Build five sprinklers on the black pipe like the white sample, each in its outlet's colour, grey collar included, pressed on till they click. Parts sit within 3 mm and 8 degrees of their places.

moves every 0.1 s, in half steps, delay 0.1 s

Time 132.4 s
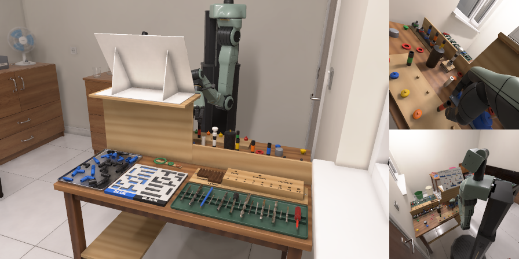C520 R510635635500600500501500400020t519529649i520583650m508553589r487548580e551628718

R501544502t500505500
R501534502t500505500i500495500
R501520502t500504500i500495500
R500506500500500500500t500504500
Rt500504500i501495500
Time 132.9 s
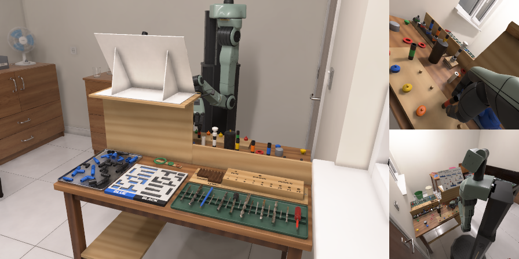C520 R510644636500600500501500400011t519536649i520578650m508553589r487548580e554628722

Rt500504500i501495500
Rt500504500i501495500
Rt500505500i500495500
Rt500503499i500497499
Rt501507497i501493497m500500498r500501498
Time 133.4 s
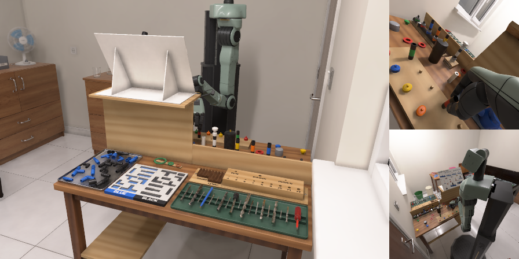C520 R510644636500600500501500400004t519540649i521573651m508553589r487548580e554628722

R500498500t502512496i502489496m500499496r500500496
R500488500i502489496
R500476500m500500496r500500496
R501466498m500500496r500500497
R505454494m500500496r500500497
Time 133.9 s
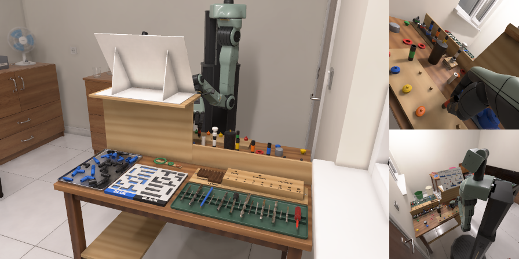C520 R510640636500600500501500400002t519541648i522571649m508552585r487548575e552629720

R516436485m500500496r500501497
R531424470
R549430455m500500496r500501497
R564444442
R574460433m500501497r500501497
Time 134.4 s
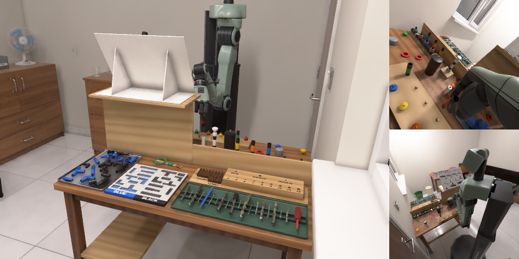C520 R518622628499600500501500400002t519541648i522571649m508553579r487550570e545627706

R580472429
R581480429
R581484427m500501499r500501499
R581486427
R581488429
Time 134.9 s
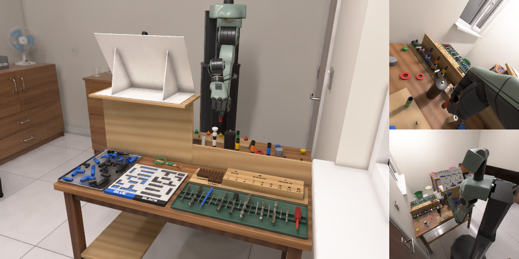C520 R541616608499600501501501400003t519541648i522571649m508554576r487551568e547624690

R580488429
R579486427
R579486427
R579486427
R579486427
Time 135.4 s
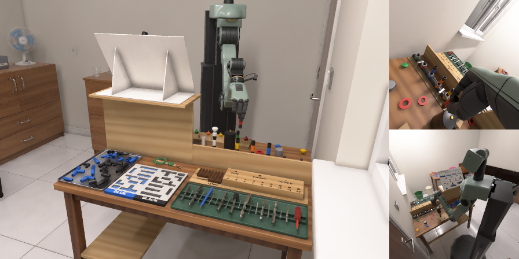C520 R561612590500600501501501400003t519541648i522571649m508554576r487551568e554619676

R581486427
R579490427
R579494427
R579502427
R577512428
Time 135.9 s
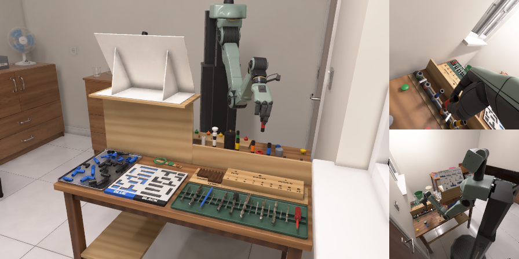C520 R584609570500600501501501400003t519541648i522571649m508554576r487551568e565609661

R572532431
R565552438
R546568456
R526572474
R509560487496500499500
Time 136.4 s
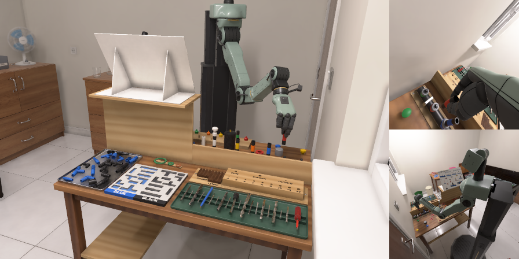C520 R604621552499600501501501400003t519541648i522571649m508554576r487551568e575602655

R499540496
R496522499
hold
hold
hold
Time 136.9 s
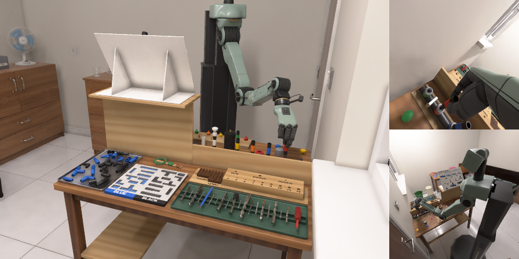C520 R604628551500600500501500400003t519541648i522571649m508554576r487551568e574604657

R500506500
R501510502499500502500
R501514502
R498516501
R498522501
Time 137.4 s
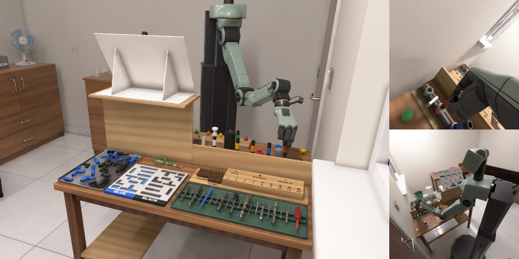C520 R605630551499600499501499400003t519541648i522571649m508554576r487551568e574604658

R500524500
R500516500
hold
hold
R500502500t503516495i502486496
